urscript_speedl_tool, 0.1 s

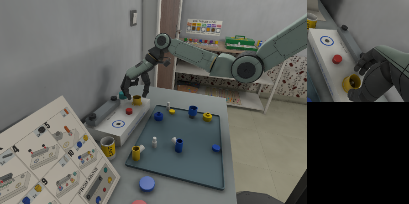R -63 389 763, 0 100 0, -98 0 -22, 50, tips 19 21 149, 31 91 150, 9 91 150, -14 49 78. Base. Camera 1291, 2 49 87, 100 -4 0

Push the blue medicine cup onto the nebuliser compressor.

speedl(in_tool([0.049, -0.151, -0.056, 0.00, 0.00, -0.05]), a=5)
rq_move(145)
set_thumb([0.000, 0.000, 0.000])
set_index([0.000, 0.000, 0.000])
set_middle([-0.010, -0.009, -0.011])
set_ring([0.000, 0.000, 0.000])
set_base([0.000, 0.000, 0.00])
